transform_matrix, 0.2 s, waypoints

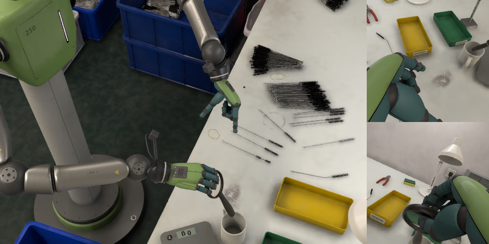R 716 -27 958, 39 47 -79, 81 24 53, 7, tips 17 38 123, 22 60 126, 4 60 124, -12 58 122, -28 58 109. L 617 180 929, -3 -62 -79, -97 -16 16, 72, tips 15 12 123, 16 -105 124, 6 -44 74, -10 -40 66, -22 -39 59. Camera 1124 -663 2227, -37 48 -80, 82 57 -4
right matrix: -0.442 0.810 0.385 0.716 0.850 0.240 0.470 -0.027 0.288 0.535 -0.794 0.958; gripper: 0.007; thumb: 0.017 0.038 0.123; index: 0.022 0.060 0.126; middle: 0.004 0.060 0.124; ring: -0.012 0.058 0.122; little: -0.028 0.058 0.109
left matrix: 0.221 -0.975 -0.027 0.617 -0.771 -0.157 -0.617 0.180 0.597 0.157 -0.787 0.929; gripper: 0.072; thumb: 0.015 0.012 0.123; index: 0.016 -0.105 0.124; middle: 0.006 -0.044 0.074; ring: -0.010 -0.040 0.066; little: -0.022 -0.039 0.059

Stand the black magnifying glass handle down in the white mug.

right matrix: -0.356 0.856 0.374 0.726 0.883 0.178 0.434 -0.039 0.305 0.485 -0.820 0.964; gripper: 0.000; thumb: 0.015 0.060 0.113; index: 0.020 0.043 0.118; middle: 0.004 0.055 0.122; ring: -0.012 0.054 0.120; little: -0.028 0.058 0.110
left matrix: 0.220 -0.975 -0.028 0.617 -0.771 -0.157 -0.617 0.180 0.597 0.157 -0.786 0.929; index: 0.016 -0.106 0.124; middle: 0.006 -0.043 0.074; little: -0.022 -0.039 0.060
